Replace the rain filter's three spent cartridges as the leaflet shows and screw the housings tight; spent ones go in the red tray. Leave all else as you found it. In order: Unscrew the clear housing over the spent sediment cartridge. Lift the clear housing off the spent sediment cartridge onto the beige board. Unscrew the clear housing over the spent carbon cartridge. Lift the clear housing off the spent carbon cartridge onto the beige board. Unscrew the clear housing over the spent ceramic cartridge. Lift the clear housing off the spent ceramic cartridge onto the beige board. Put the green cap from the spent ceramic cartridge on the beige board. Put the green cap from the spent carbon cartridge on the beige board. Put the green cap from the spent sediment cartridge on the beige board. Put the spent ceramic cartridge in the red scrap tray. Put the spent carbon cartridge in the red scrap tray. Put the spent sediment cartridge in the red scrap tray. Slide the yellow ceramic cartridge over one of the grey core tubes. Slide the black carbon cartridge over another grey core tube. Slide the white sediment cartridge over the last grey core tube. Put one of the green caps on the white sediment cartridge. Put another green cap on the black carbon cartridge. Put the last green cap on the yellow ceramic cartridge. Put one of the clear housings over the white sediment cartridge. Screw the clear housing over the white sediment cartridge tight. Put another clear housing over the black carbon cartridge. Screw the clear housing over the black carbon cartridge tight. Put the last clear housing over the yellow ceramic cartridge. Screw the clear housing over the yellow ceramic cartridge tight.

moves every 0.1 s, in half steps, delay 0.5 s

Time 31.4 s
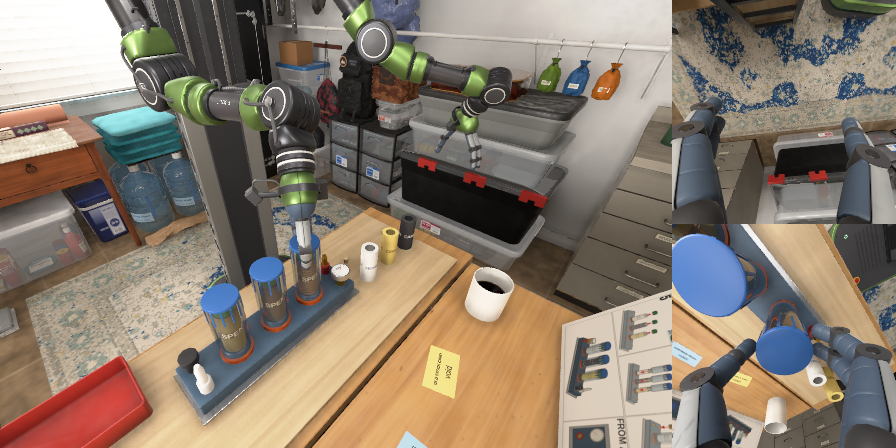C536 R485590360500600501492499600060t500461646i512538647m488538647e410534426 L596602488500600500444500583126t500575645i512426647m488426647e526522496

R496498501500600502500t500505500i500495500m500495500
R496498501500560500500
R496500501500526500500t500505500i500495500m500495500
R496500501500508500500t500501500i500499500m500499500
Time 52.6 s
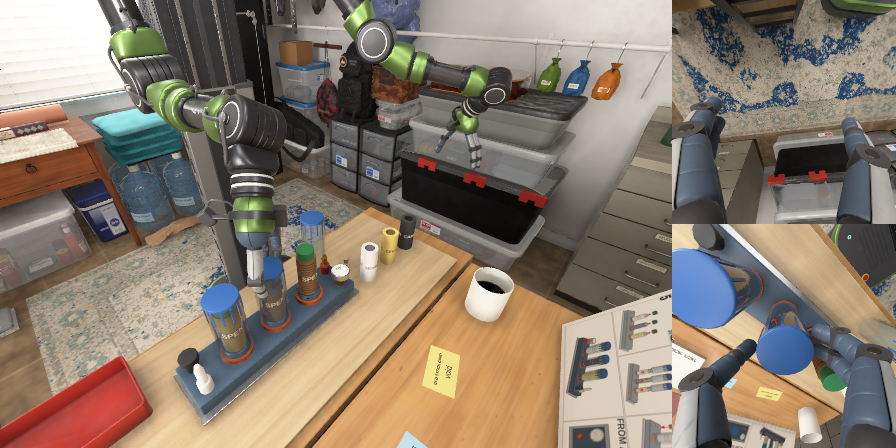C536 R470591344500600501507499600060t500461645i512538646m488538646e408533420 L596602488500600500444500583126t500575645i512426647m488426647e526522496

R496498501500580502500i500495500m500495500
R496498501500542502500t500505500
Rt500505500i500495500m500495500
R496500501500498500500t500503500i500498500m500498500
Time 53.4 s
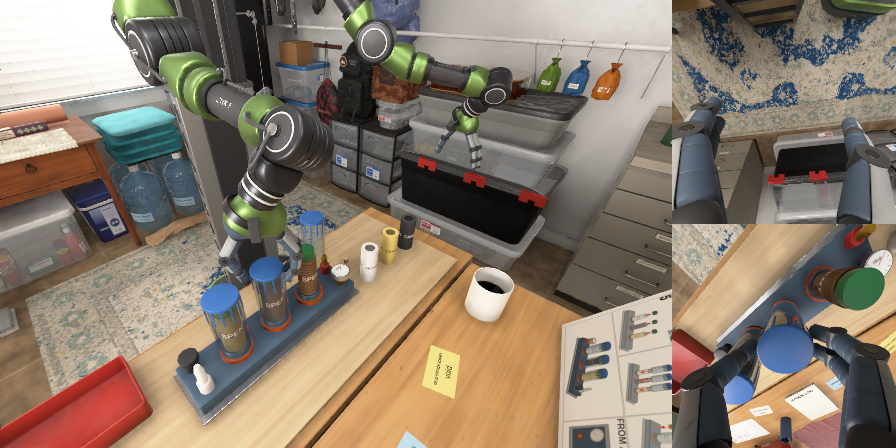C536 R470591344500600500598500520053t500464645i512535646m488534646e425517405 L596602488500600500444500583126t500575645i512426647m488426647e526523496

R498500500498376500500t500529490
R498500500498376500500t500526492i500475494m500476494
R498500500498376500500t500525492i500477494m500477494
R498500502498376500500t500524493i500478495m500478495
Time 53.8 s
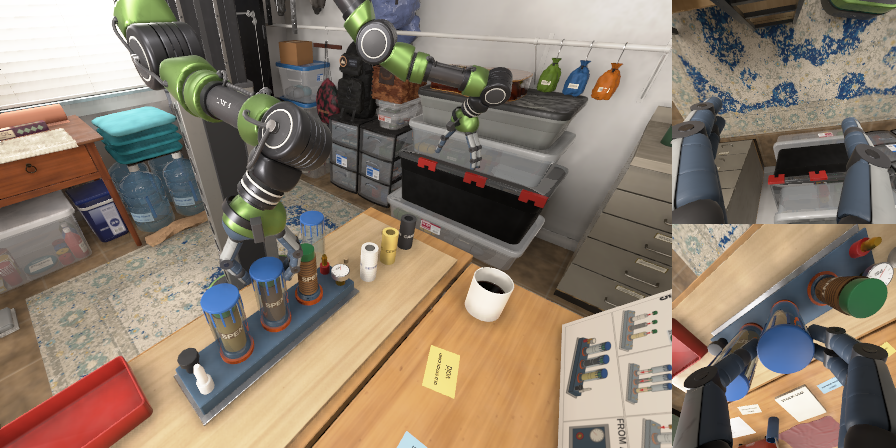C536 R470591344501600500588499548047t500469644i512533646m488533646e420524411 L596602488500600500444500583126t500575645i512426647m488426647e526523496

R498500502498376498500t500523493i500479495m500479495
R498500500500384498500t500518496i500484497m500485497
R498500500500422498500t500506499i500495499m500495499
Rt500499500i500501500m500501500
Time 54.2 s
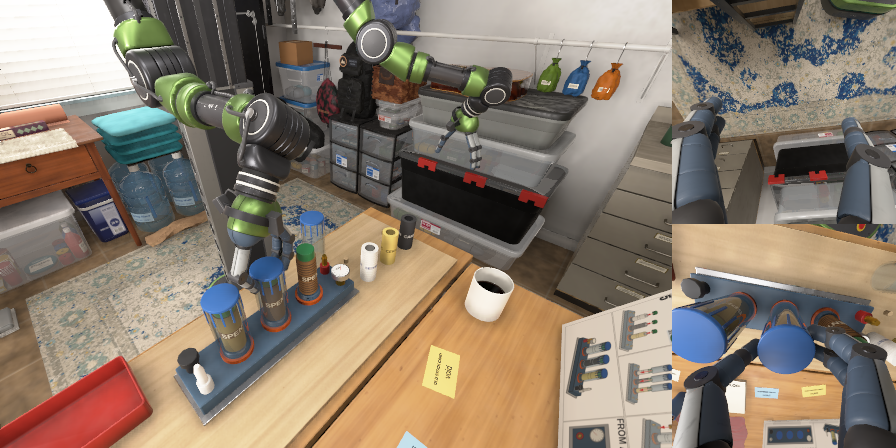C536 R471591344500600501529499596047t500469644i512533646m488533646e410532419 L596602488500600500444500583126t500575645i512426647m488426647e526523496

R496500501500492498500t500498500i500502500m500502500
R496500501500510498500t500497500i500503500m500503500
R496502501500546498500t500497500i500504500m500504500
R496502501502584498500t500495500i500504500m500504500
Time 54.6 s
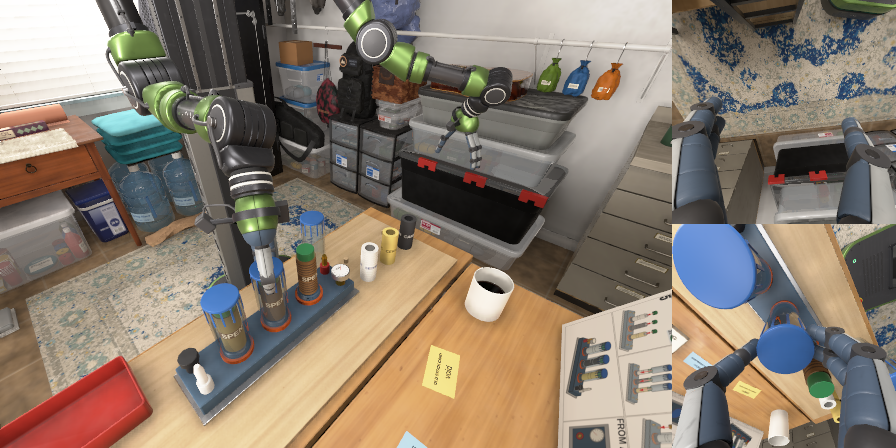C536 R471591344499600500456499590048t500468645i512533646m488533646e403536422 L596602488500600500444500583126t500575645i512426647m488426647e526523496

R496502501500608500500i500502500
R498500500500618500500t500497501i500501500m500501500
R498500500498620500500
R498500498498620500500
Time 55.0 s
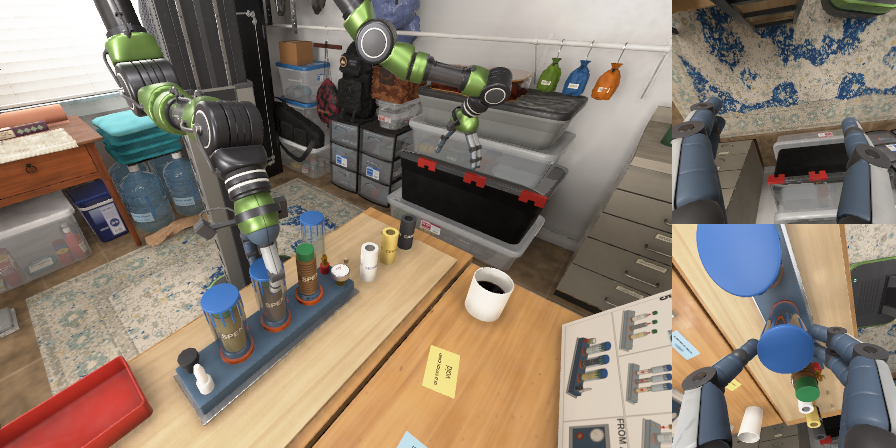C536 R471591344500600500453500588054t500465645i512535646m488536646e403536423 L596602488500600500444500583126t500575645i512426647m488426647e526522496

R498500498500620500500
R498500500500620500500
R496500502500620500500
R494500503500612502500t500504500i500496500m500496500
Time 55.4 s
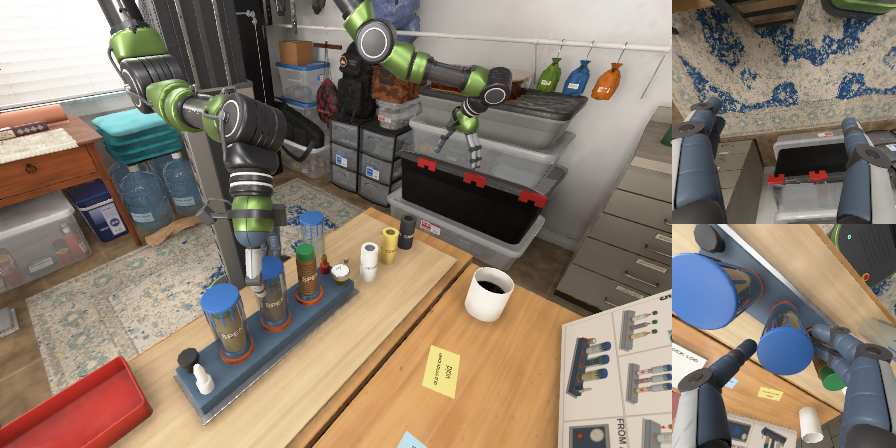C536 R470591344500600501507499600060t500461645i512538646m488538646e408534421 L596602488500600500444500583126t500575645i512426647m488426647e526522496

R494498501500578502500t500505500i500495500m500495500
R496498501500540500500t500505500i500495500m500495500
R496500501500516500500t500505500i500495500m500495500
R496502501500500500500t500504499i500497500m500497500
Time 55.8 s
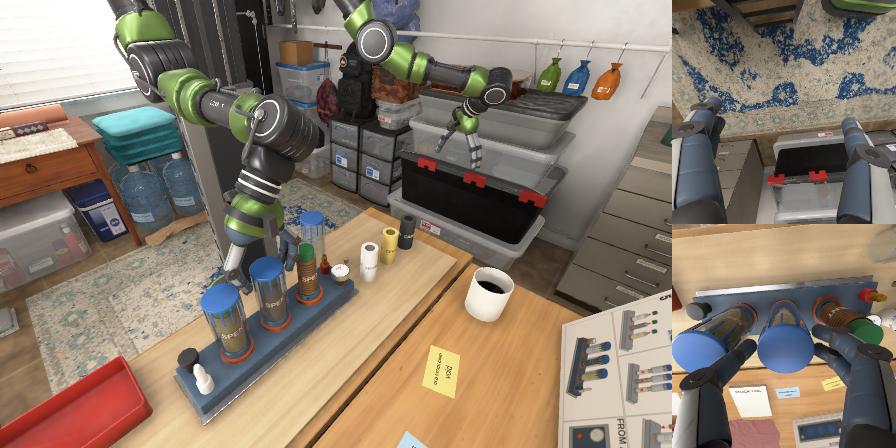C536 R471591344501600500574499567061t500461646i512538646m488538646e418526413 L596602488500600500444500583126t500575645i512426647m488426647e526523496

R496502499502460500500t500515496i500489498m500489498
R498502498502416500500t500527491i500478495m500478495
R498502498500388500500t500531488i500474493m500475493
R498500500498378500500t500527490i500476493m500477494
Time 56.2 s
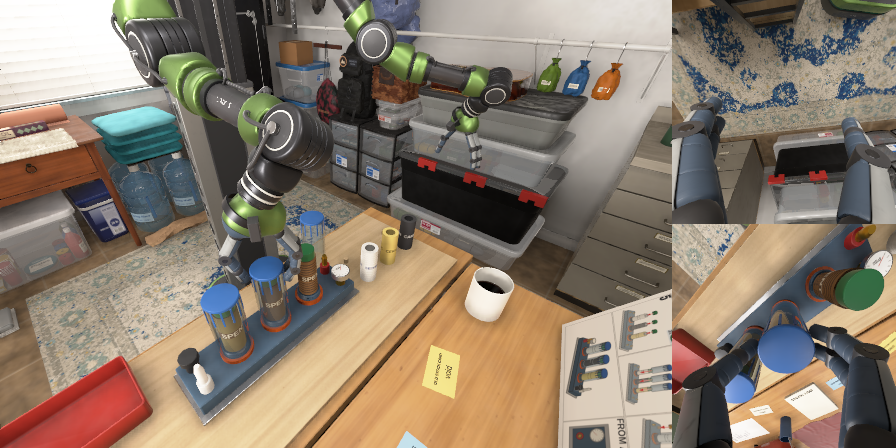C536 R470591344500600499598500519052t500465646i512535647m488535646e425518405 L596602488500600500444500583126t500575645i512426647m488426647e526523496

R498500500498376500500t500526491i500476494m500477494
R498500500498376500500t500524492i500477494m500478494
R498500500498378500500t500523493i500479495m500479495
R498500502498378498500m500480495
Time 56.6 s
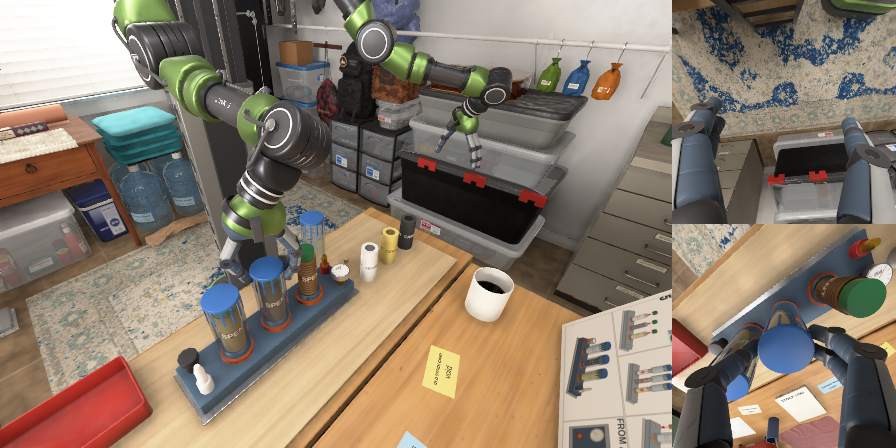C536 R470591344500600501592500540048t500469645i512533646m488533646e423521408 L596602488500600500444500583126t500575645i512426647m488426647e526523496

R498502502500376498500t500522493i500480495
R498502502500384498500t500517496i500485497m500485497
R498500500498422498500t500506499i500495499m500495499
Rt500499500i500501500m500501500
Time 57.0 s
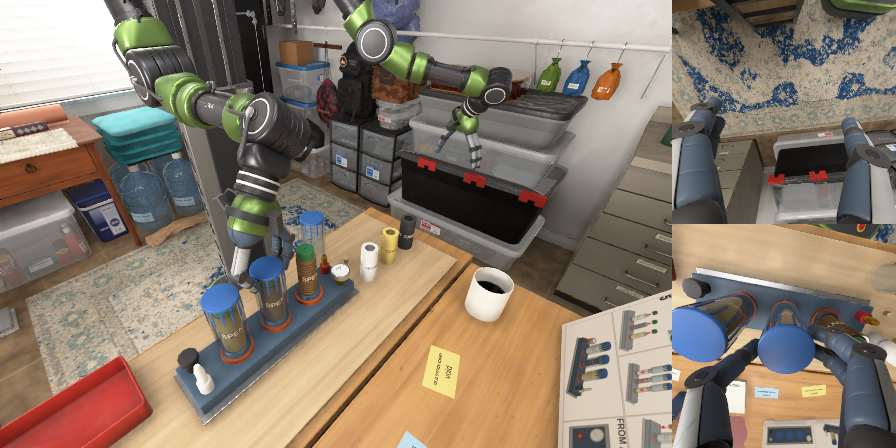C536 R471591344500600501529499596047t500469644i512533646m488533646e410532419 L596602488500600500444500583126t500575645i512426647m488426647e526523496

Rt500498500i500502500m500502500
Rt500497500i500503500m500503500
Rt500497500i500504500m500504500
R496502501t500497500
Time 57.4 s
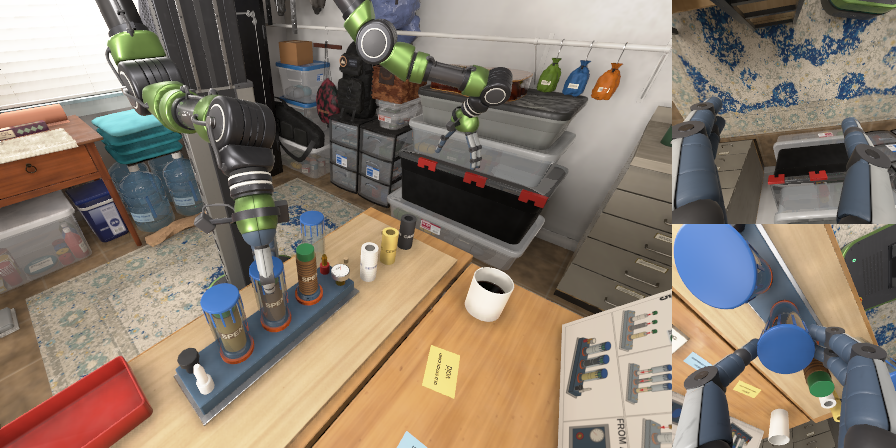C536 R471591344499600501463499593047t500468644i512533646m488533646e404535422 L596602488500600500444500583126t500575645i512426647m488426647e526523496

Rt500497500i500502500
Rt500497500
hold
R498502502500522500500
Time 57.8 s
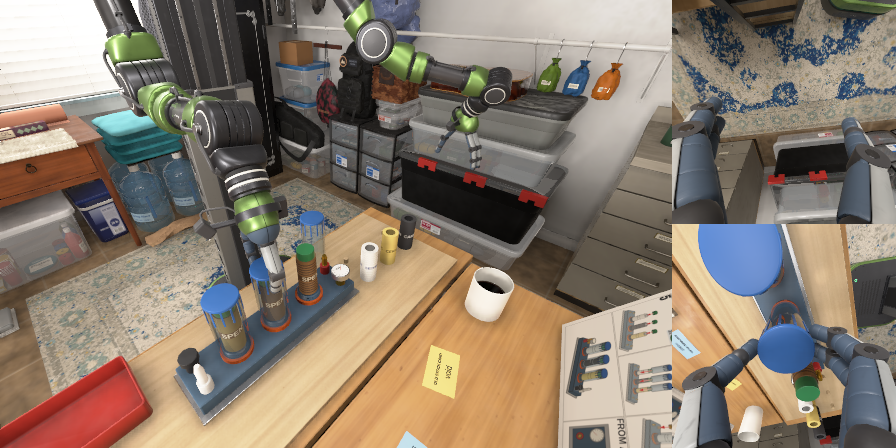C536 R471591344500600499449500586053t500466645i512536646m488535646e402536422 L596602488500600500444500583126t500575645i512426647m488426647e526522496

R496502501502562500500t500499501
R496502501502598500500
R496502501500616500500
R498500498498620500500
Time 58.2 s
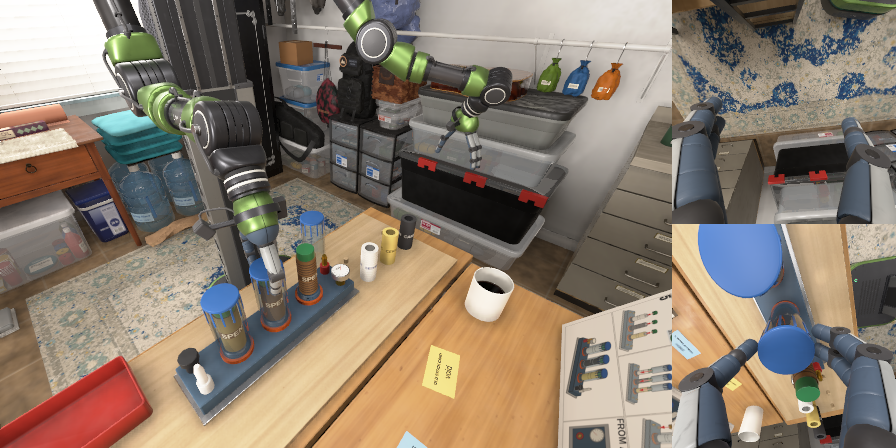C536 R471591344500600500449500586059t500462645i512538646m488538646e402536423 L596602488500600500444500583126t500575645i512426647m488426647e526522496

R498500498498620500500
R498500498498620500500
R496500501498622500500
R496500502500622500500
